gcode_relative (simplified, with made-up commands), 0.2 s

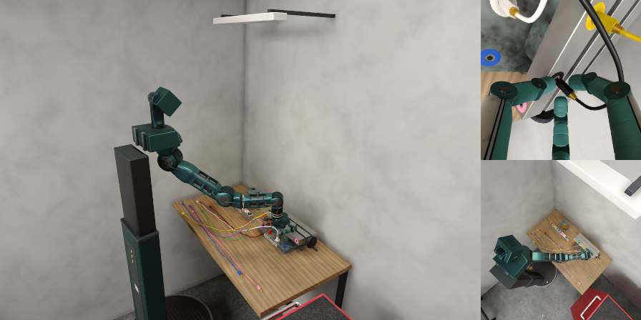R 562 -419 972, 70 -9 -71, 70 -10 71, 21, tips 0 -16 151, 17 10 152, -18 10 152. Base. Camera -559 -1320 1940, 59 71 -37, 77 -64 2

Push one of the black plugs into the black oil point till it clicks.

G91 G1 X0.3 Y0.0 Z8.1 A0.0 B0.0 C0.0 S29.2
M100 (thumb) 0.0 -1.9 0.0
M100 (index) -1.9 -0.9 -0.6
M100 (middle) 2.6 -0.7 -0.6
